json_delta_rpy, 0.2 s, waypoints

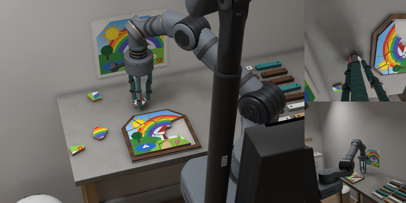R 604 188 812, 0 0 -100, -77 -64 0, 42. Base. Camera -728 488 1947, 74 -19 -64, -27 -96 -2

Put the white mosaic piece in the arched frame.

{"arm": {"position": {"x": -4.7, "y": -1.9, "z": 23.0}, "rotation": {"roll": 0.0, "pitch": 0.0, "yaw": 1.0}, "grip": 0.26}, "base": {"forward": -0.2, "left": 0.0, "turn_left": 0.0}}
